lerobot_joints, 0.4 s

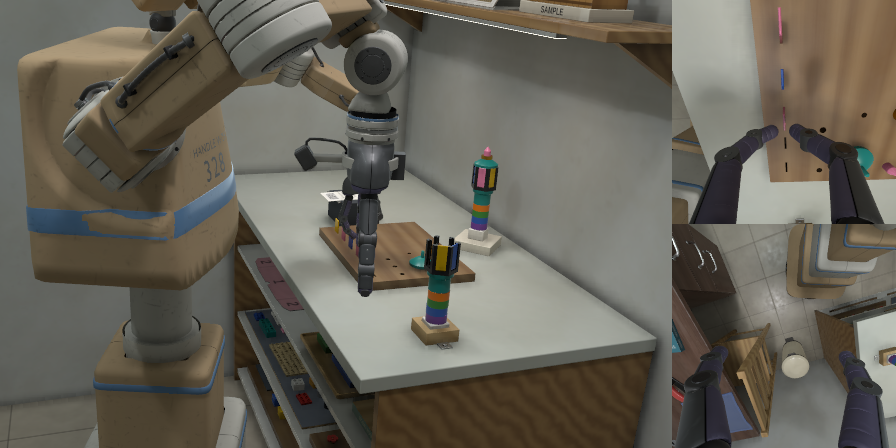R joints 135 40 -106 123 -83 35 81, 313 -264 354, 0 0 -100, 0 100 0, 126, tips 0 -74 146, 0 74 147. L joints 94 67 -124 73 -60 10 -63, 341 568 81, 0 -1 -100, 95 31 0, 12, tips 0 14 146, 0 -14 146. Torso joints 536. Base. Camera 269 -1119 701, 1 94 -34, 100 1 5
{"right_j1.pos": 134.8, "right_j2.pos": 40.1, "right_j3.pos": -105.9, "right_j4.pos": 123.4, "right_j5.pos": -83.1, "right_j6.pos": 34.8, "right_j7.pos": 80.8, "right_grip.pos": 100, "right_thumb_x.pos": 0.0, "right_thumb_y.pos": -74.4, "right_thumb_z.pos": 146.1, "right_index_x.pos": 0.0, "right_index_y.pos": 73.6, "right_index_z.pos": 146.7, "left_j1.pos": 93.5, "left_j2.pos": 66.8, "left_j3.pos": -123.9, "left_j4.pos": 73.2, "left_j5.pos": -59.8, "left_j6.pos": 10.0, "left_j7.pos": -63.4, "left_grip.pos": 9, "left_thumb_x.pos": 0.0, "left_thumb_y.pos": 14.3, "left_thumb_z.pos": 145.8, "left_index_x.pos": 0.0, "left_index_y.pos": -14.2, "left_index_z.pos": 146.4, "t1.pos": 536.5, "forward.pos": 0.0, "left.pos": 0.0, "turn_left.pos": 0.0}

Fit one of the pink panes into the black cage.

{"right_j1.pos": 134.8, "right_j2.pos": 40.1, "right_j3.pos": -105.9, "right_j4.pos": 123.4, "right_j5.pos": -83.1, "right_j6.pos": 34.8, "right_j7.pos": 80.8, "right_grip.pos": 100, "right_thumb_x.pos": 0.0, "right_thumb_y.pos": -74.4, "right_thumb_z.pos": 146.1, "right_index_x.pos": 0.0, "right_index_y.pos": 73.6, "right_index_z.pos": 146.8, "left_j1.pos": 88.5, "left_j2.pos": 65.0, "left_j3.pos": -123.8, "left_j4.pos": 70.2, "left_j5.pos": -55.3, "left_j6.pos": 10.8, "left_j7.pos": -63.2, "left_grip.pos": 10, "left_thumb_x.pos": 0.0, "left_thumb_y.pos": 14.3, "left_thumb_z.pos": 145.8, "left_index_x.pos": 0.0, "left_index_y.pos": -14.3, "left_index_z.pos": 146.5, "t1.pos": 536.5, "forward.pos": 0.1, "left.pos": 0.0, "turn_left.pos": 0.0}
